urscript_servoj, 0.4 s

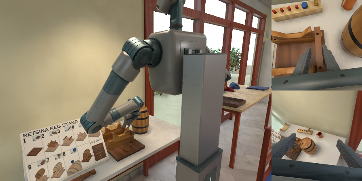R joints -9 61 57 130 -71 91 20, 410 -434 589, 60 54 -59, 36 -84 -40, 128. L joints 30 25 -82 123 -1 -98 -95, 446 60 121, 55 2 -83, 4 -100 1, 36. Torso joints 919. Base. Camera -463 671 636, 77 -60 -21, -62 -78 -3
servoj([-0.1545, 1.0703, 1.0024, 2.2754, -1.2445, 1.5796, 0.3493]) # right
rq_move(0) # right
servoj([0.5160, 0.4419, -1.4350, 2.1404, -0.0146, -1.7075, -1.6509]) # left
rq_move(183) # left
set_torso([0.919])
set_base([0.000, 0.000, 0.0000])

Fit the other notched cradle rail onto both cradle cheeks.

servoj([-0.1546, 1.0702, 1.0031, 2.2764, -1.2443, 1.5798, 0.3503]) # right
servoj([0.4236, 0.5915, -1.3555, 2.3340, -0.1696, -1.8716, -1.4394]) # left
rq_move(177) # left
set_base([0.000, 0.000, -0.0004])
